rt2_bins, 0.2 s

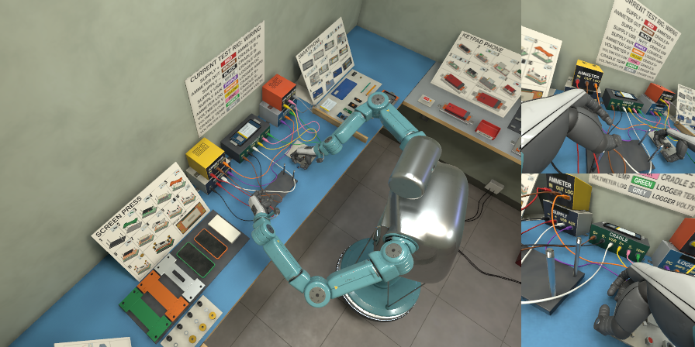R 600 -146 17, 14 37 -92, 96 -29 3, 11, tips 17 28 107, 18 64 108, 7 44 74. L 643 139 169, -17 -87 -47, -98 20 0, 11, tips 15 -28 125, 15 -66 125, 6 -43 74. Base. Camera 377 802 1474, 22 -49 -85, -92 -40 -1

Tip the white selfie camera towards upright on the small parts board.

0 127 123 152 118 134 119 231 128 129 127 128 128 128 128 128 128 128 128 128 128 128 128 225 128 128 128 128 128 128 128 128 128 128 128 128
